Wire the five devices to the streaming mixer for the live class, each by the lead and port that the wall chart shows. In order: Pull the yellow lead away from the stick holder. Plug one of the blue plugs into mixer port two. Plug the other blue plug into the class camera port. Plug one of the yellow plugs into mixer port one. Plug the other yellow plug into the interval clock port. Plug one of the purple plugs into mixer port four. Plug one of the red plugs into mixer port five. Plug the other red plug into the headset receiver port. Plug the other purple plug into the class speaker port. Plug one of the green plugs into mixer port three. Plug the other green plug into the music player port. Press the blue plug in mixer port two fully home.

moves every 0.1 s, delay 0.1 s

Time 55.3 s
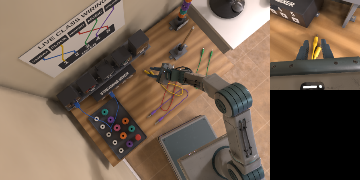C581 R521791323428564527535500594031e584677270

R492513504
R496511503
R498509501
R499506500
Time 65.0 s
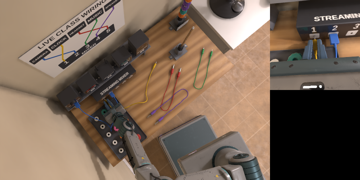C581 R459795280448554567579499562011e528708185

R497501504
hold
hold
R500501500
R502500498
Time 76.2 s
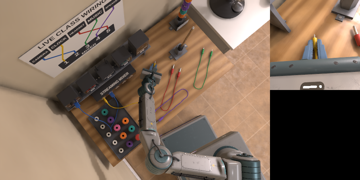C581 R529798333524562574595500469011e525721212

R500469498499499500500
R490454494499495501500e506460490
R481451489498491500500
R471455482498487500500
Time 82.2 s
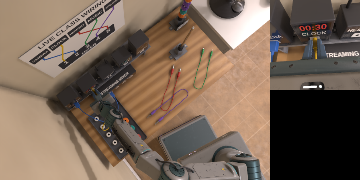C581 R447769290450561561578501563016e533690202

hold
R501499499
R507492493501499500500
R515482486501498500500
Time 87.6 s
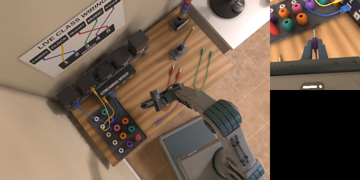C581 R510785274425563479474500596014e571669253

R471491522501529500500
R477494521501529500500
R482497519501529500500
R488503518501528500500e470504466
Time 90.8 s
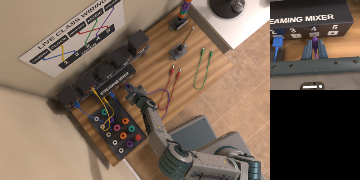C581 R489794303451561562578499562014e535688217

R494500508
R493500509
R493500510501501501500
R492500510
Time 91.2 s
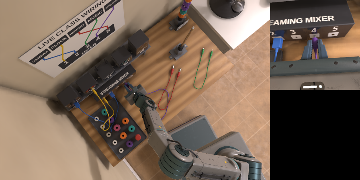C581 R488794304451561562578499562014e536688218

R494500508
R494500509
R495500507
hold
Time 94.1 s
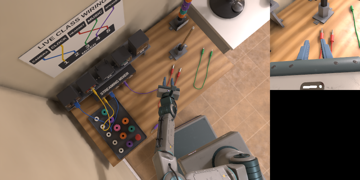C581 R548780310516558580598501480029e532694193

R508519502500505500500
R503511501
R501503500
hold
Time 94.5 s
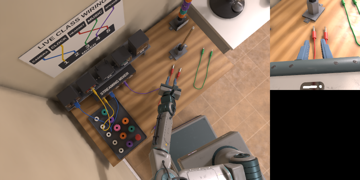C581 R553787311523558578596501471029e528703193

hold
R502505511499500500500
R505510521
R506514528
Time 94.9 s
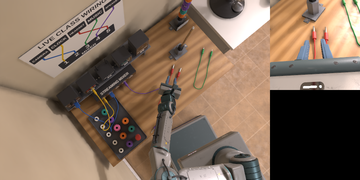C581 R553788313523559578596501471029e528703195

R505514525499499500500
R504515519
R504515514
R502514509
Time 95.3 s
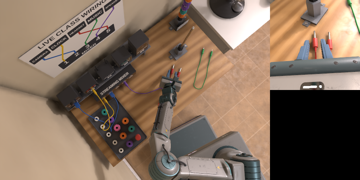C581 R555794323523560577596500471029e528705209

R501512505
R501509502
R500506501
hold
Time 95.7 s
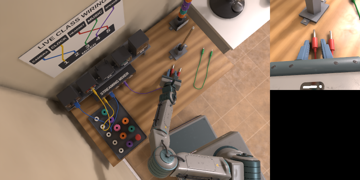C581 R556798325523559577596500471029e527708213

R500502500
hold
hold
R500502500499500500472
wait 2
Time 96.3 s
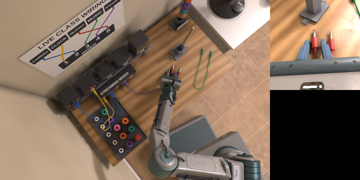C581 R556799325522559577596501472024e527709213

hold
R496496500499498500500
R488485499498495500500e507475501
R477478497497489500500e514460506
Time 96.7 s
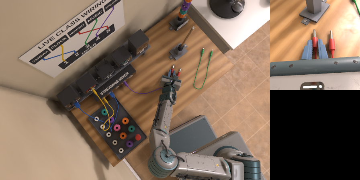C581 R555798324522560577596500472014e527708213

R465481495496484501500e519454511
R455487493495479501500
R447489490494476500500
R446490486496473500500
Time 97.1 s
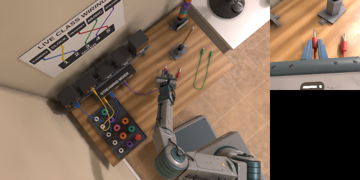C581 R542791323506564577600500493014e534691216

R447494481498472501500
R452498475501472501500
R457501470504473502500
R463504469505475503500
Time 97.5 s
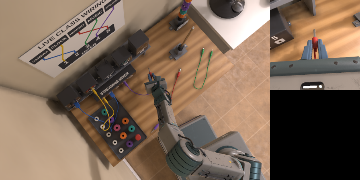C581 R521788316477566572595500530014e542679221

R467507472505477504500
R474513480503482503500
R480519491502489502500
R487518499501494501500
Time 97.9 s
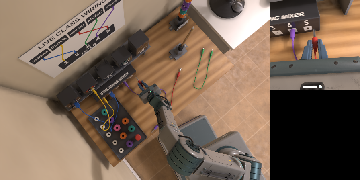C581 R507790305453559565581501558014e542680222

R494510500
hold
hold
hold
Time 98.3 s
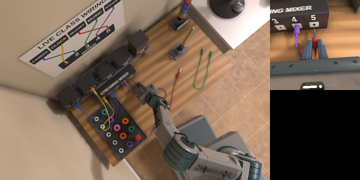C581 R504795304449558563578501563014e539685224

hold
R499499502
R498498503
R498497504
R498497504501500500500
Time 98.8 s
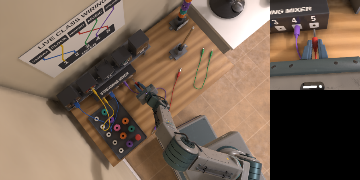C581 R503795305449558563578501562014e540684225

R497498505
R496499505
R496499505
R496500504
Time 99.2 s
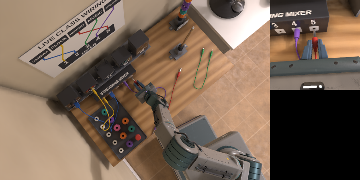C581 R502794307449558564578500562014e540685225

R498500503
hold
hold
R500500500
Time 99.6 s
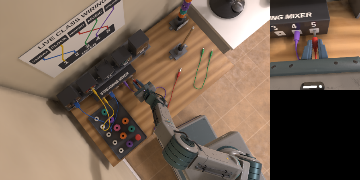C581 R501794308449558563578500563014e540685226

R500500501
R498500503
R496500506
R494500508
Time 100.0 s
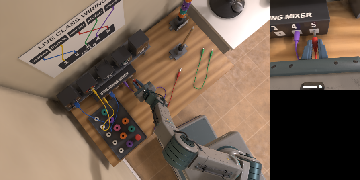C581 R501794308449558564578500563014e539685226

R494500508
R494500508
R495500507
R494500508500500501500
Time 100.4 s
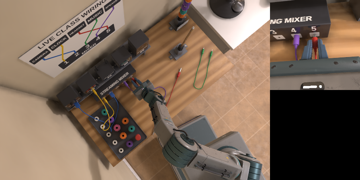C581 R499794310449558563578500563014e539686227

R494500508
R493500509
R494500508
R494500508
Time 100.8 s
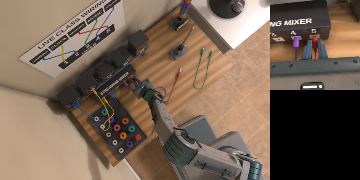C581 R498794312449558563578501563014e540687228

R494500508
R495500507
hold
R497500504
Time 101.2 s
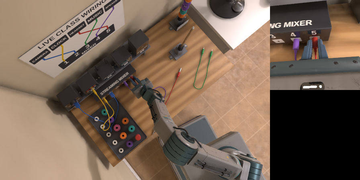C581 R497794313449559563578501563014e540687229

R499500502
R500500501
hold
hold
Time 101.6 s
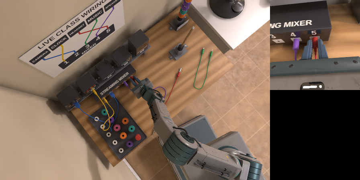C581 R497794313449559563578501563014e540687229

hold
R500500502501500500515
hold
hold
hold
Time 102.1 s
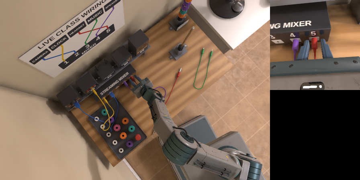C581 R497794313449558563578500563029e539687229

R501498498
R509488491500501500500
R519477485499504500500
R531472484498509499500
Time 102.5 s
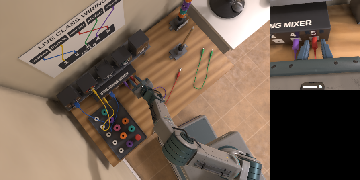C581 R498792312449558564578500562029e540685227

R540475487497515498500
R547479491497521498500
R552481493496524498500
R554485496497526498500e497496461
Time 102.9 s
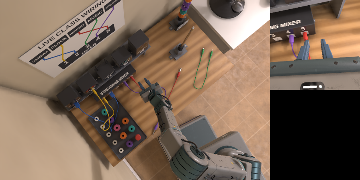C581 R513782306463561570589501546029e544674216

R555489499498528499500
R553494500500529499500
R552498502502529500500
R550501503503528500500
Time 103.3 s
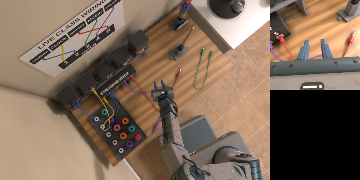C581 R535778305491564576599501511029e542675202

R546503503504527499500
R540506503504524499500
R534510502503521499500
R524518502502514499500
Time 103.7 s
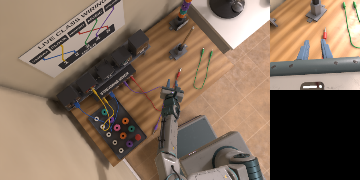C581 R554779306520561577597501475029e533691191

R513523501501508499500
R506517500
hold
hold
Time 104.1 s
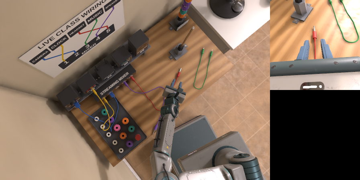C581 R560787306531560574592500461029e528704191

hold
R503505511
R506510521
R509515527
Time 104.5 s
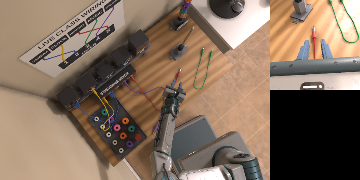C581 R561787307531559574592500461029e528704192

R508515524
R507516519
R504516514499500500500
R503514508
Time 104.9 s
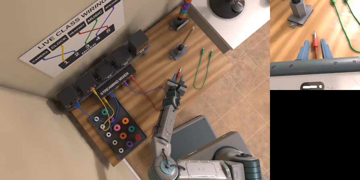C581 R564793317531560574592500461029e527707205

R502511505
R502509502
R500506501
R500503500
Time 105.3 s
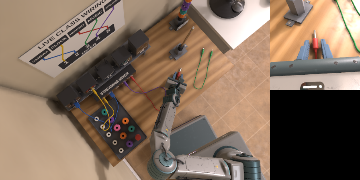C581 R565798320531560574592500461029e526710210

hold
hold
R500502500500500500472
hold
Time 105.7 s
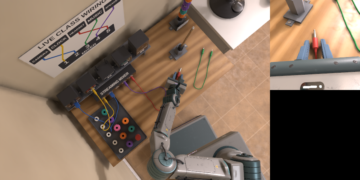C581 R565799320531560574592500461029e526710210

hold
hold
R501494499
R501478499
R495461497499497500500
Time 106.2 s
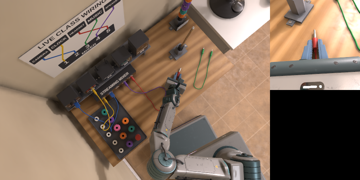C581 R565798320531560574592500461014e526710209

R487453492498492501500
R477456487497486501500
R470464483497482501500e529440489
R464469480496478500500e534442491
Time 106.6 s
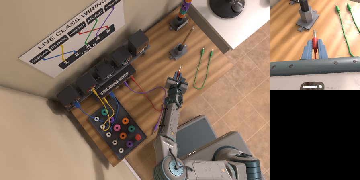C581 R560781317523562575596500471014e533691205

R459470477496476500500e540442494
R455470475496475500500e543446495
R452472475496475500500e540456496
R449477477497475500500e532468496
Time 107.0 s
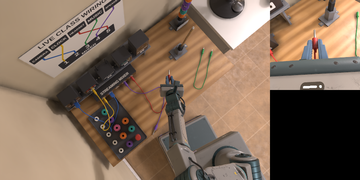C581 R544769308498566575600500503014e548668202

R447482479498477500500
R444488481500480501500
R442493484501482501500
R441500487503484502500
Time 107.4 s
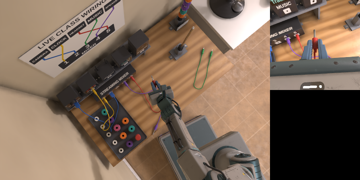C581 R522761299474567569594500535014e557658200

R442504490504486503500
R442508491505488503500
R443509493504489503500
R447512498504490503500
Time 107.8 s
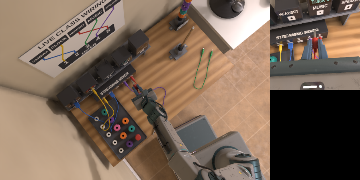C581 R498761294459563566585500553014e552663200

R455515506503493503500
R465517513502495502500
R475516517
R486512515
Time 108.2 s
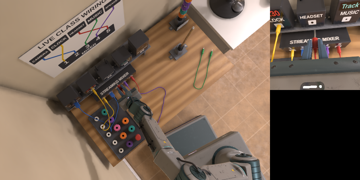C581 R479767296450559564579500562014e543673204

R494506508
hold
hold
hold
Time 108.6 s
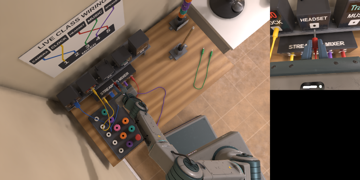C581 R475770300449558563578500563014e540677208

hold
R499499503
R497498505500499501500
R496498506
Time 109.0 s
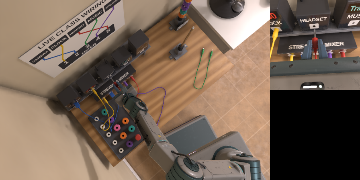C581 R475770300449558563578500562014e540678208

R496499505
R496500504
R496500505
hold
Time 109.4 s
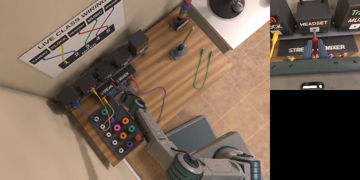C581 R473770302448558563578501563014e541678211

hold
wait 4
R501501501
hold
R501501501500500499500
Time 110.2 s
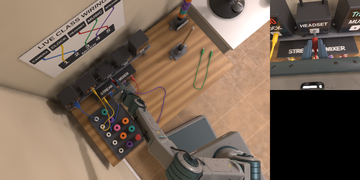C581 R473770303448558563577501563014e540678211

hold
hold
R498501503
R496501507
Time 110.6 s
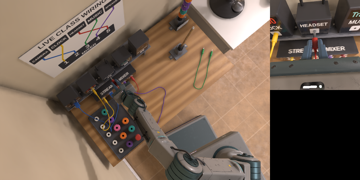C581 R473770303448558563577500564014e540678211

R494501509
R494500509
R492500510
R492500510
